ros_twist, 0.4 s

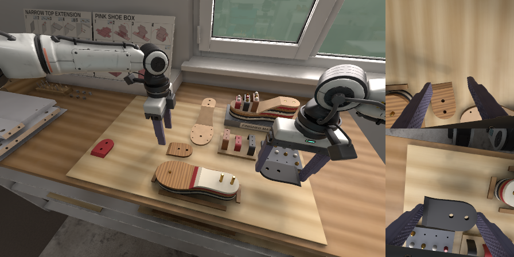R 429 -179 84, 0 0 -100, 7 100 0, 105. L 524 186 67, 0 0 -100, 100 3 0, 70. Base. Camera 150 15 481, 70 13 -70, 19 -98 0

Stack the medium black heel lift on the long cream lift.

right_twist: {linear: {x: -0.012, y: 0.038, z: 0.058}, angular: {x: 0.00, y: -0.02, z: -0.72}}
right_gripper: {position: 0.095}
left_twist: {linear: {x: 0.000, y: 0.000, z: 0.000}, angular: {x: 0.00, y: 0.00, z: 0.00}}
left_gripper: {position: 0.070}
cmd_vel: {linear: {x: 0.000, y: 0.000}, angular: {z: 0.000}}
